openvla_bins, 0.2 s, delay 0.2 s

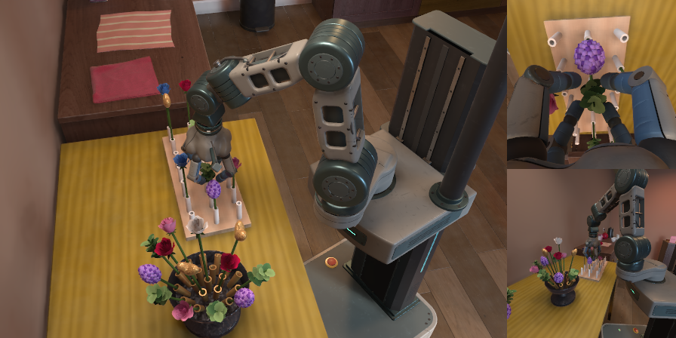R -109 3 1250, -7 61 79, -84 -46 28, 45, tips 0 -32 157, 30 0 157, 0 33 157, -28 0 158. Base. Camera 1847, 0 -70 -71

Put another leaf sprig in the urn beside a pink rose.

128 128 128 128 128 128 53 128 131 128 129 128 128 128 128 128 129 128 128 128 128 128
